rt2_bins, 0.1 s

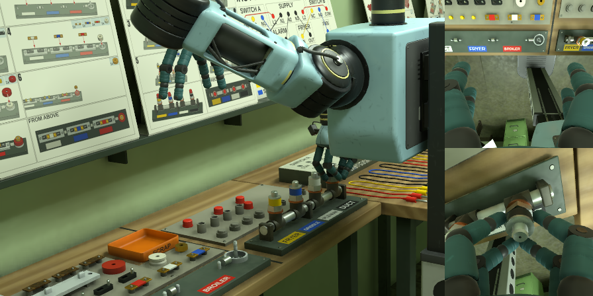R 343 -319 84, -8 3 -100, -35 -94 0, 29, tips 17 -22 130, 19 24 131, -19 8 126, -19 -7 126. L 359 202 388, 0 0 -100, 0 -100 0, 112, tips 19 66 131, 19 -66 131, -19 -66 131, -19 66 131. Base. Camera -544 1279 597, 60 -77 -23, -79 -60 -5

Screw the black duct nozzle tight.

0 128 128 128 128 128 128 158 128 126 128 128 129 128 128 133 130 128 123 130 128 128 128 128 128 128 0 128 128 128 128 128 128 128 128 128 128 128 128 128 128 128
